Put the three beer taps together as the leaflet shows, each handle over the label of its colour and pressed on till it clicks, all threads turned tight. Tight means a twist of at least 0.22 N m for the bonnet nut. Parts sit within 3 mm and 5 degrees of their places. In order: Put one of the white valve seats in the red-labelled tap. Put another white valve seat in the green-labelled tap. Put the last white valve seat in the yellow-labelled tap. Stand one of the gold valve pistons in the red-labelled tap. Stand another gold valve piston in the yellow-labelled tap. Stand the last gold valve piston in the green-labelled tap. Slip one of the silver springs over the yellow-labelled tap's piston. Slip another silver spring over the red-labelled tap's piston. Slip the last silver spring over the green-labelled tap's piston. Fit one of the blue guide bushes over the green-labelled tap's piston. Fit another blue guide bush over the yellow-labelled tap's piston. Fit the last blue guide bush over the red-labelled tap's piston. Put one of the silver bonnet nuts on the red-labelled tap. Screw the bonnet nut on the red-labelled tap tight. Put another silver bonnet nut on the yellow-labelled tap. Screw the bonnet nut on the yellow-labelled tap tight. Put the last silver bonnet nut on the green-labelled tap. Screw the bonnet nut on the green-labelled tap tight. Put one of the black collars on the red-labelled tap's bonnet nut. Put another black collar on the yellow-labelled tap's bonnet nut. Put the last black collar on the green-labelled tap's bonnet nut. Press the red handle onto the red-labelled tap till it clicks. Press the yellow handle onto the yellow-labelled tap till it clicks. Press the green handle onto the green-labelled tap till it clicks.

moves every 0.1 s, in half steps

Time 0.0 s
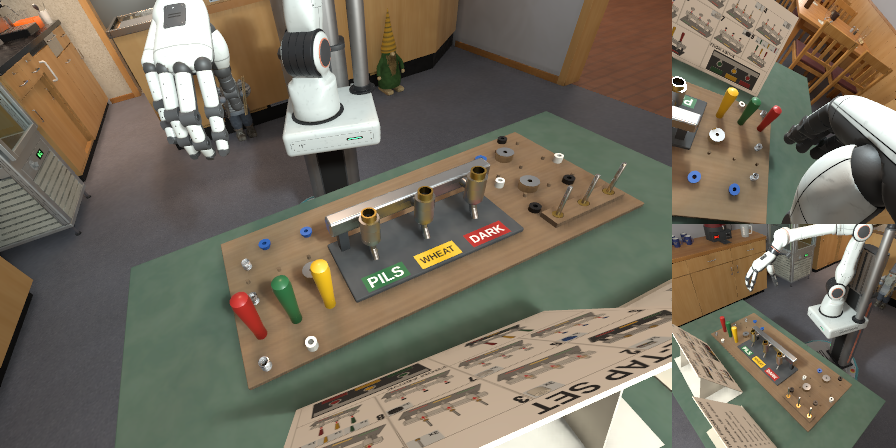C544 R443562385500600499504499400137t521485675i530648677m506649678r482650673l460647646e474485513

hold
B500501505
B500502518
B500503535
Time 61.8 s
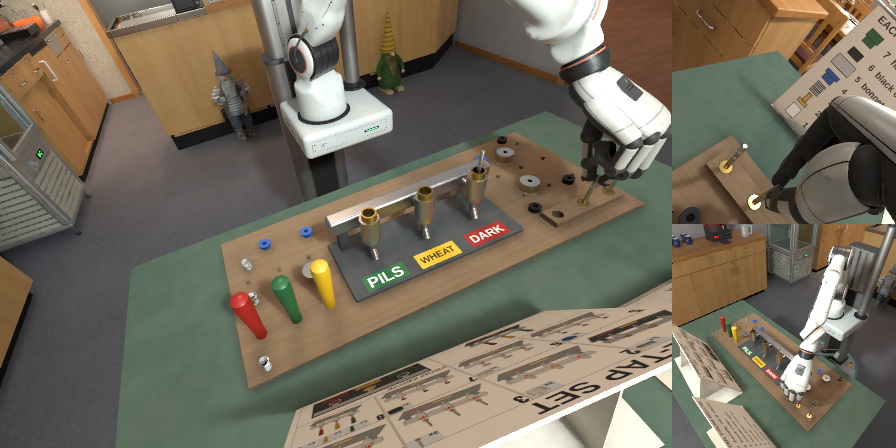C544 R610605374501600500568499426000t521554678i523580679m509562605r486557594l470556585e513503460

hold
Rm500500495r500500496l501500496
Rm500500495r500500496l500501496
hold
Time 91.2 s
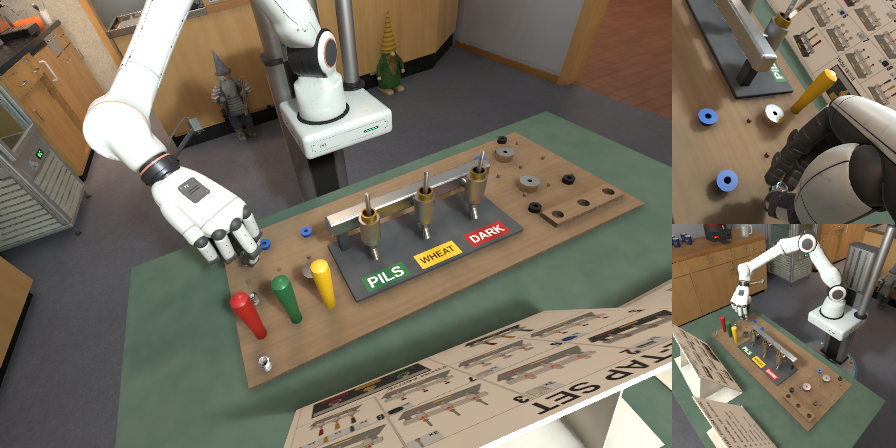C544 R440612353500600499584499446007t522551677i534577677m509583678r486558586l469557578e449502450

R574436500
R584438498
R585440498
R585444498
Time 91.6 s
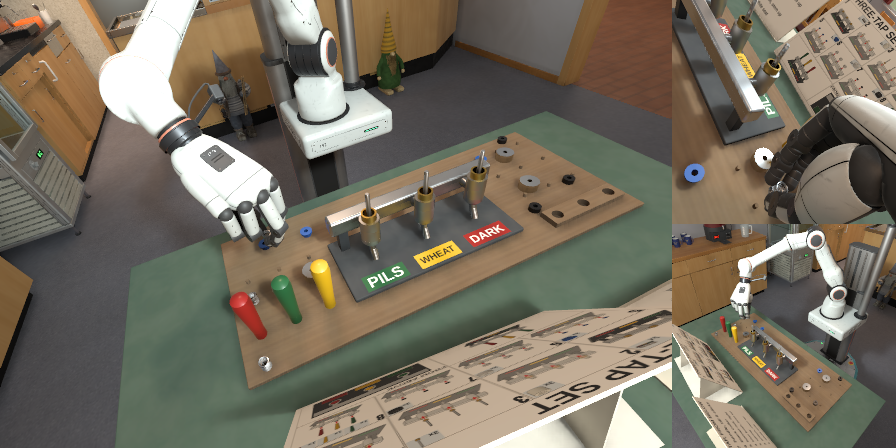C544 R457599353500600499584500446007t522551677i534577677m509583678r486558586l469557578e458496457

R585444498
R585442498i499500500m500496498l501500499
R584442498
R585442498
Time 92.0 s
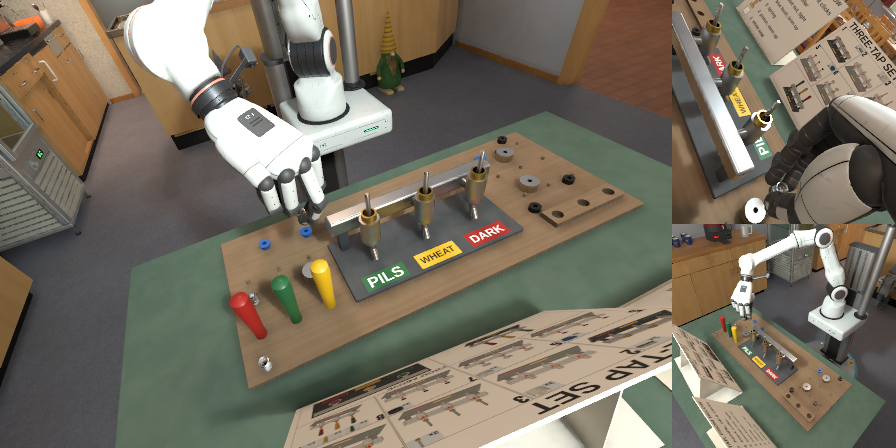C544 R476587352500600499584500446008t522551677i533577678m509583678r486558586l470557578e465492462

R585444498
R584444498
R578450500
R567466500
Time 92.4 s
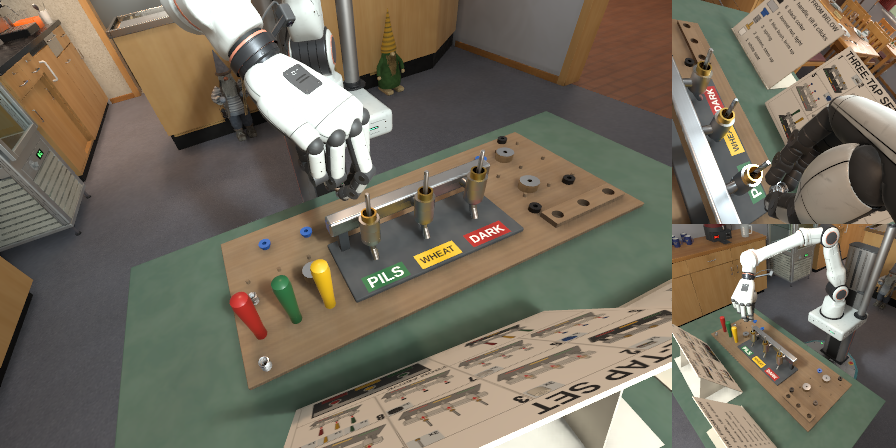C544 R494575352500600500584500446008t522551677i533577678m509583678r486558586l470557578e471490466

R553484499
R531500500
R513510501
hold
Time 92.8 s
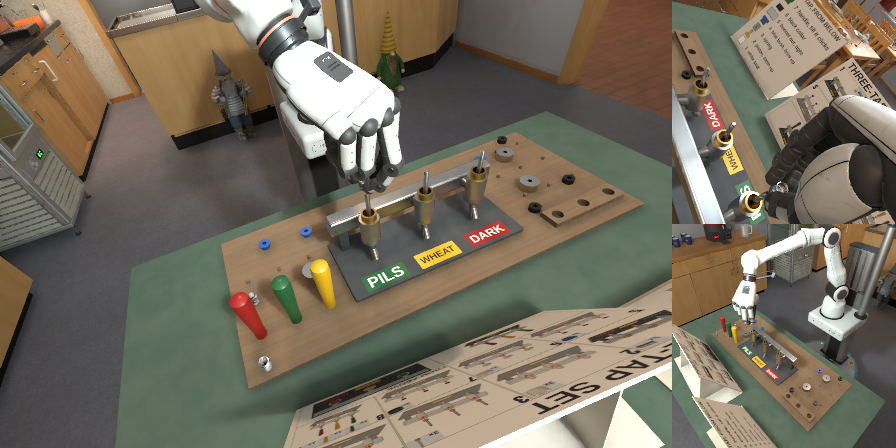C544 R502574351500600500584500446008t522551677i533577678m509583678r486558586l470557578e473490466

R498502502
hold
hold
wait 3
R498498500
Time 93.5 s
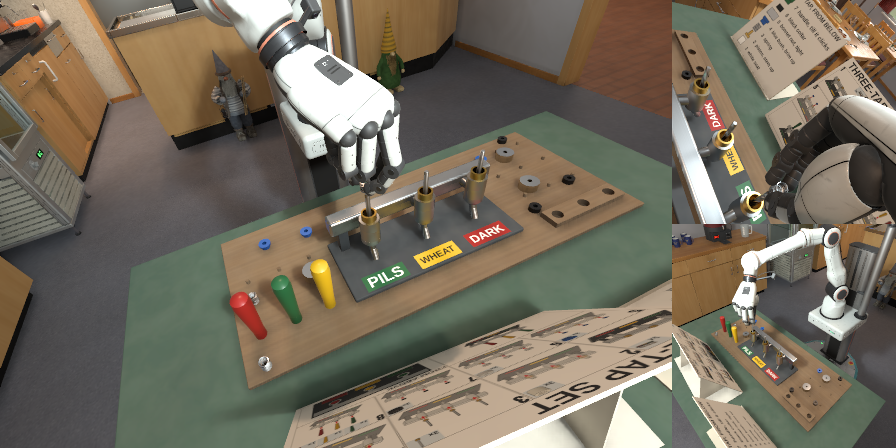C544 R502575351501600499584499446008t522551677i533577678m509583678r486558586l470557578e473490466

hold
hold
hold
R498502502
R498506502
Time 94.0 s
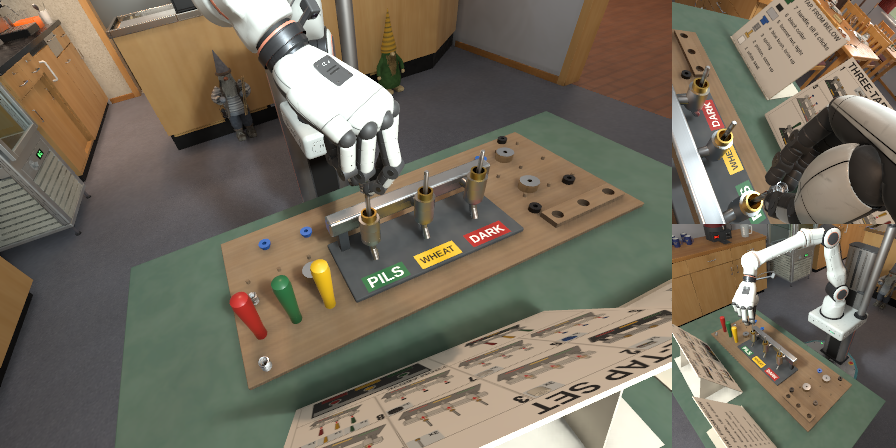C544 R502575351501600499584499446008t522551677i533577678m509583678r486558586l470557578e472490466

R498514502
R500520502
R500532502
R499542504500498500500
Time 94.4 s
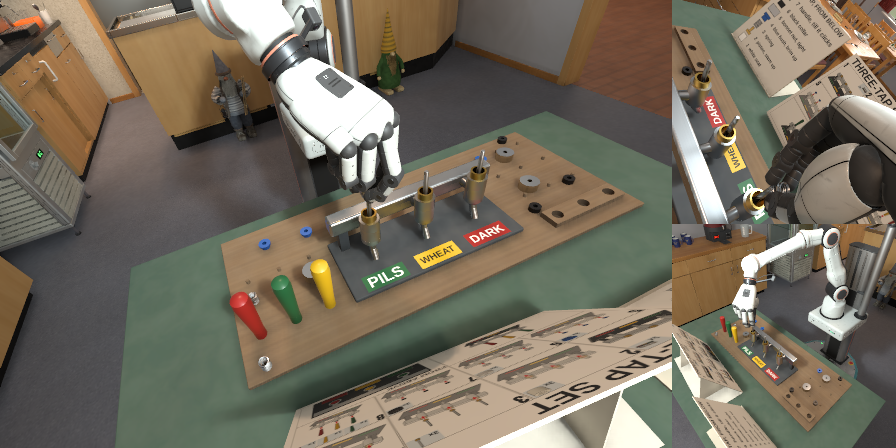C544 R502579351501600499584499446008t522551677i533577678m509582678r486558586l470557578e472491465

R499544504
R500536502
R500522502i500499500m500499500
R498510502t500501500
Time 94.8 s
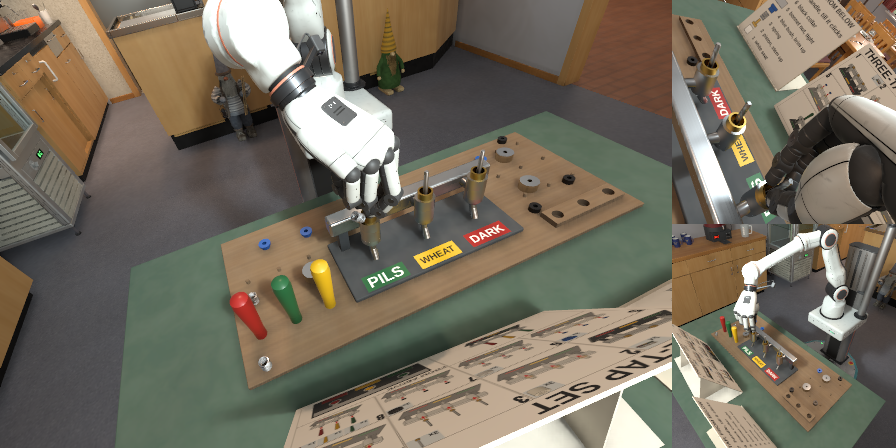C544 R502588351501600500585499447002t522555676i533577677m509579676r486558586l470557578e472492462

R498502502t500498500i501502500m500502501r499500502l500500502
Rt500494501i501507501m500506501r499500503
Rt500491501i501510501m500508501r499501505l500499502
Rt500492501r500501504l500500502
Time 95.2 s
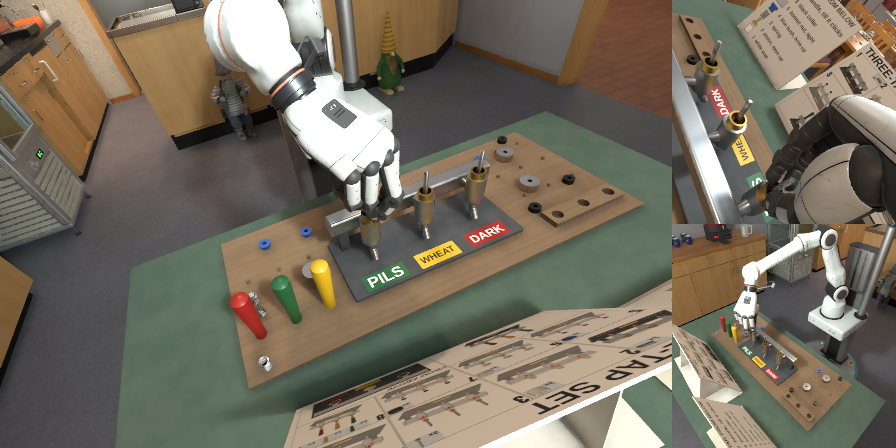C544 R502589351501600500585499447013t522550676i534583678m509585678r486558589l469557580e472492462

Ri500505500r500500503l500500502
Rr500499502l500500502
Rr500499502l500500502
Rr500499502l501500502
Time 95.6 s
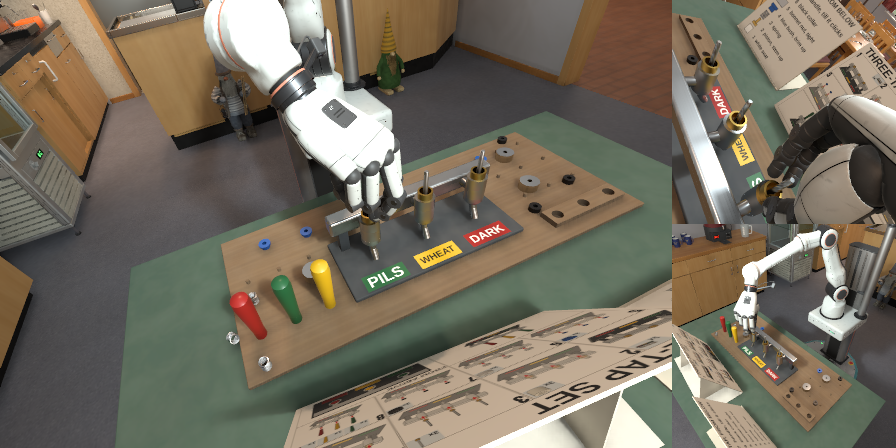C544 R502589351501600500585499447021t522545677i534587678m509588678r486558592l469556582e472492462

hold
Rl501499501
hold
hold
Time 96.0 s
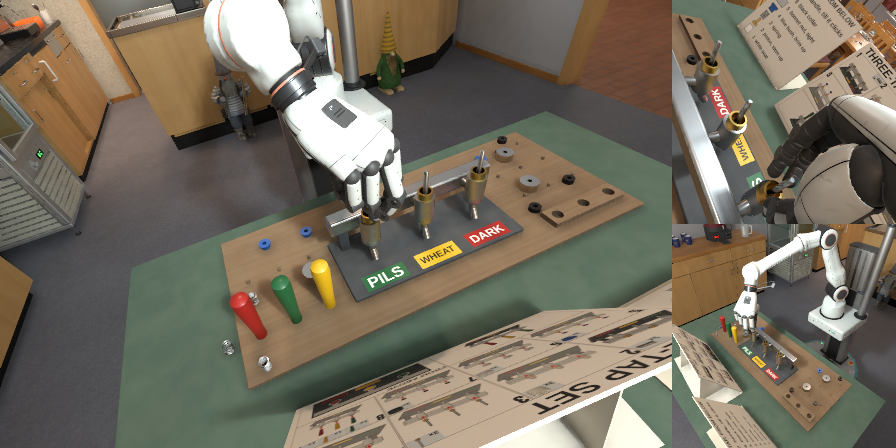C544 R502589351501600500585499447021t522545677i534588678m509588678r486557594l470556584e472492462

hold
hold
R498488502t500498500i500501500m500502500
R498474502i500502500
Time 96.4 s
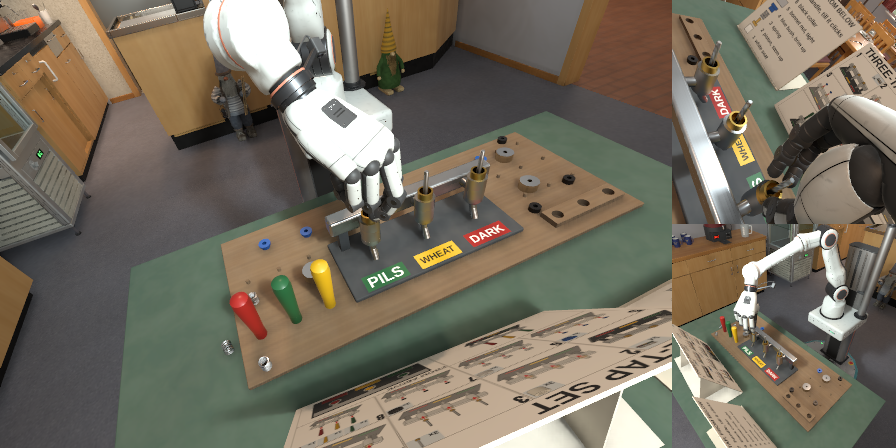C544 R502588351501600500585499447021t522545677i534588678m509588678r486557594l470556584e472491463

R498452502
R496438501500504500500
R480444494500518500500
R461464488500536500500
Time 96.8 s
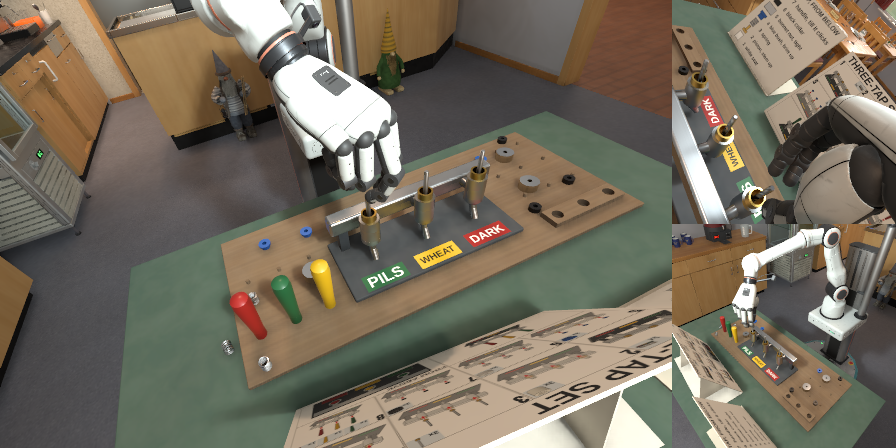C544 R500577351501600499581499442025t521543677i534590678m509590678r486557594l470556584e472490466

R441496484500548500500
R432518480500554500500
R428530479500556500500
R428530479498556502500
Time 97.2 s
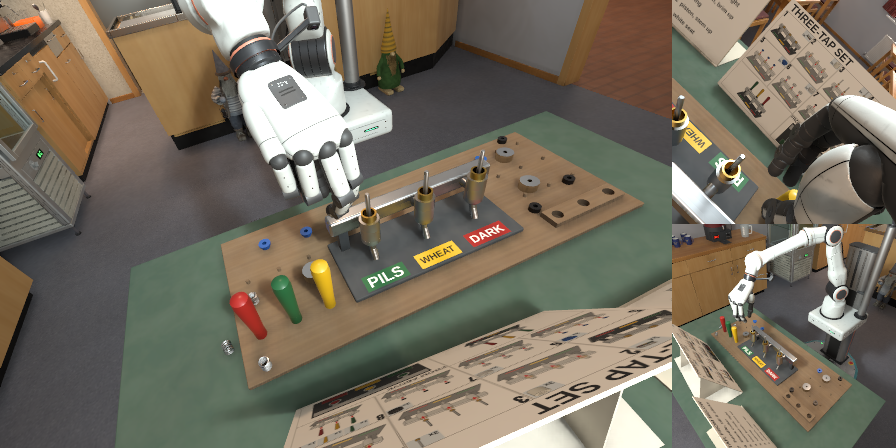C544 R486579346502600500553499415025t521543677i534590678m509590678r486557594l470556584e471488470

R426530479498556502500
R428530479498558502500
R430530480497556503500
R432528480497552505500
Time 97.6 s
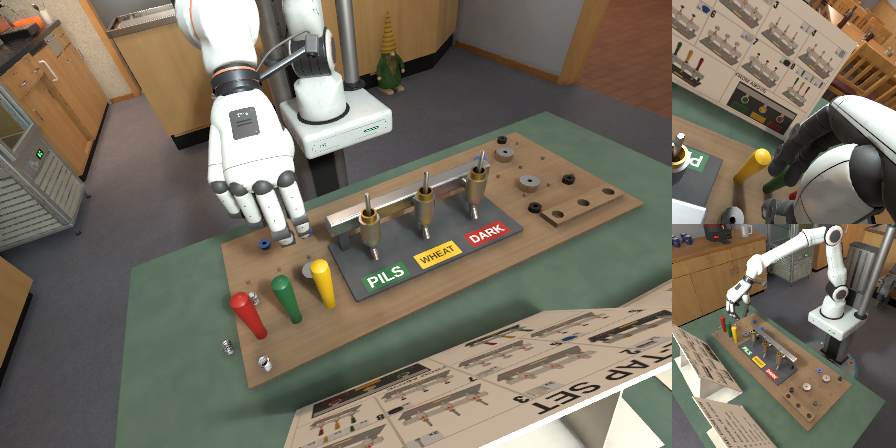C544 R471586341502600500513499401025t521543677i534590678m509590678r486557594l470556584e470488470

R435528481499550504500
R437528481499550504500
R437528481499550504500
R438526481499548504500
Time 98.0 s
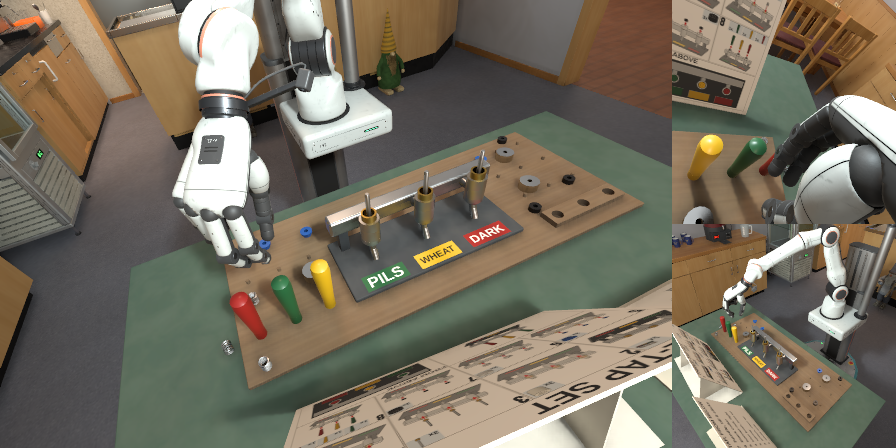C544 R458591337502600499479500402025t521543677i534590678m509590678r486557594l470556584e469490466

R441532482499546504500
R450552484499538504500
R465570491501528504500
R483568496501516504500
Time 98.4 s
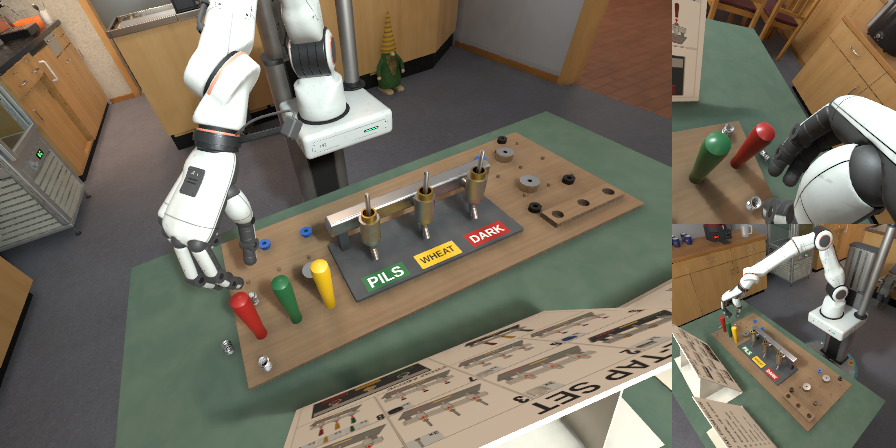C544 R447601333502600499451500413025t521543677i534590678m509590678r486557594l470556584e468494457

R494556499
R500538502
R501520504
hold
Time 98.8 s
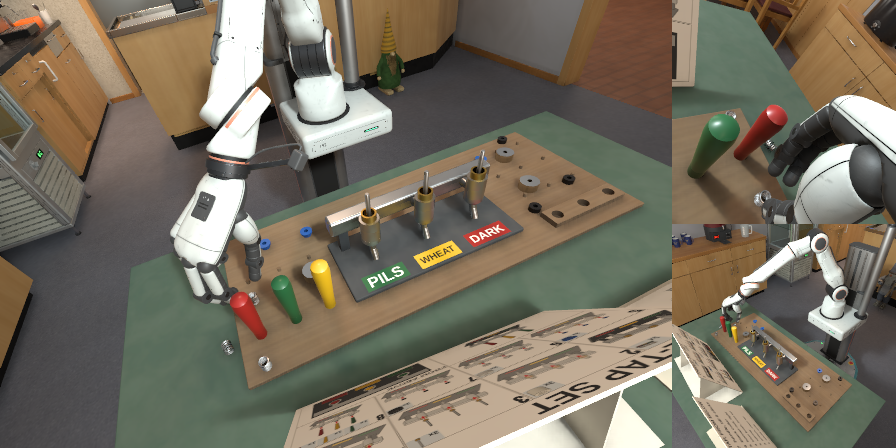C544 R445611332501600500446500416025t521543677i534590678m509590678r486557594l470556584e468497453

hold
hold
R498508502
R499518504
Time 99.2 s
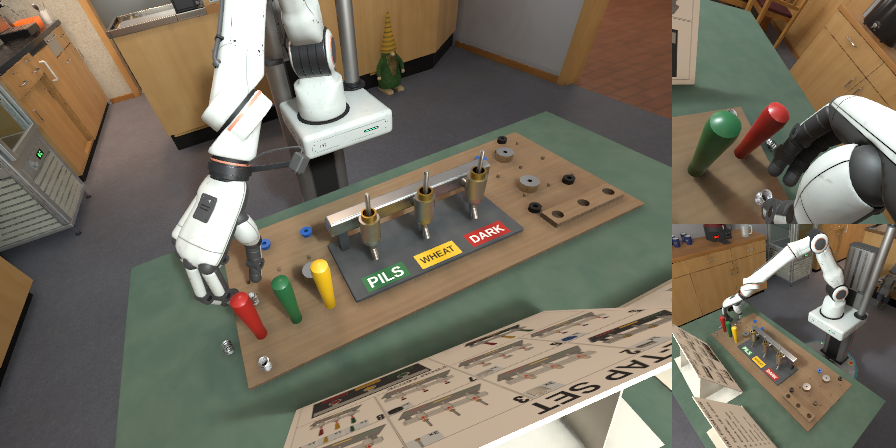C544 R445613333500600499447500415025t521543677i534590678m509590678r486557594l470556584e468497453

R499532504
R499536504
R499530504
R501516504
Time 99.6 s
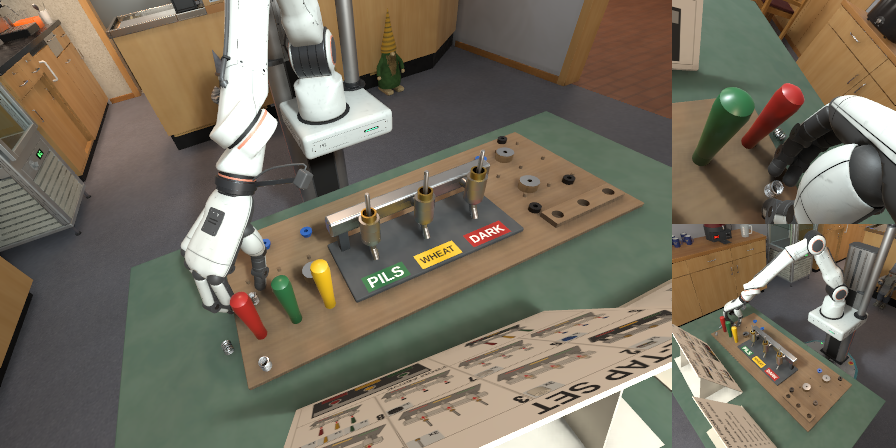C544 R445620333500600500447500415025t521543677i534590678m509590678r486557594l470556584e468499450

R500504502
R500500502
hold
Rt500504500i500496500m500497500
Rt500506500i500494500m500495500
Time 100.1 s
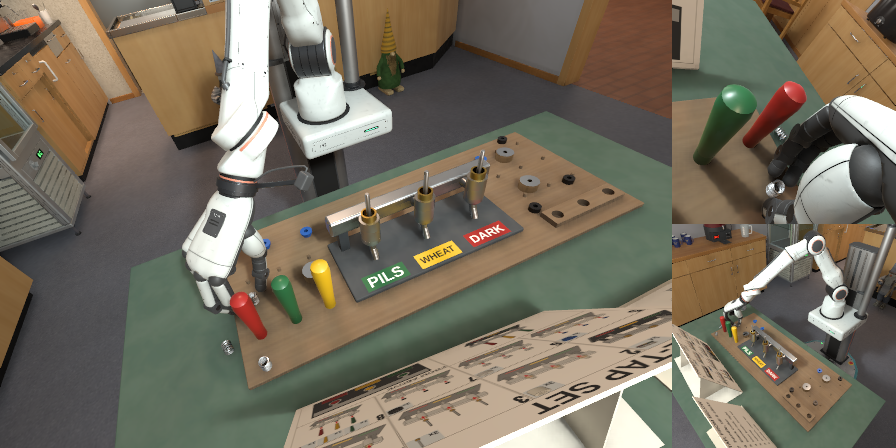C544 R445621333500600499447500415022t522545677i534588678m509588678r486557594l470556584e468499449

Rt500506500i500494500m500495500
Rt500505500i500494500m500495500
Rt500505500i500494500m500495500
Rt500505500i500494500m500495500
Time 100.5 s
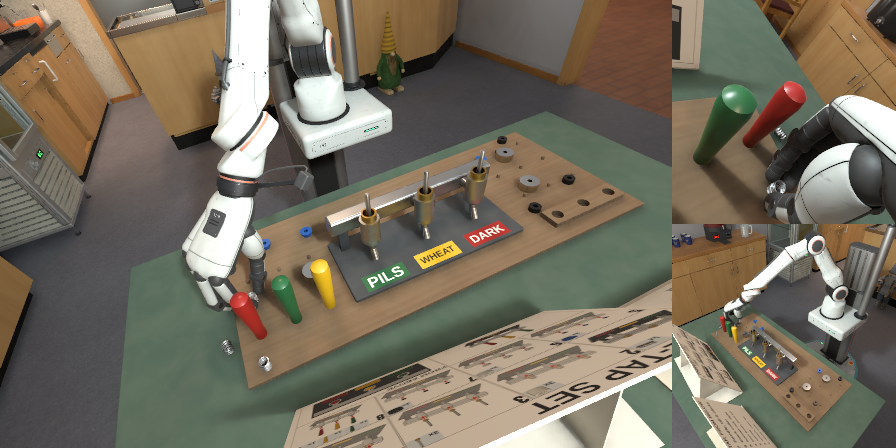C544 R445621333500600499447500415009t522551677i534581679m509582678r486557594l470556584e468499449

Rt500501500i500498500m500494500
Rt500504499i499497499m500499499r500500499
Rt500506498m500499499r500501496l501500498
Rr500500496l501501496
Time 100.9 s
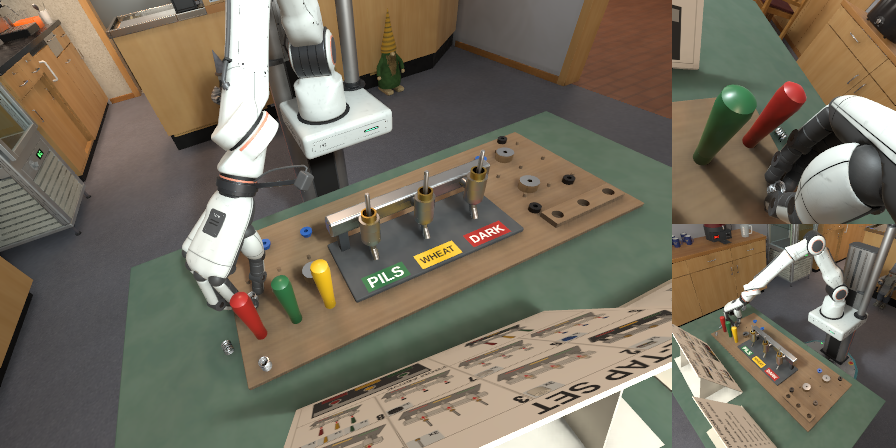C544 R445621333500600499447500415008t521552677i534580679m509581678r486557592l470556583e468499449

Rt501505498r500500496
Rm499498499r500501496l500501497
hold
R500496502
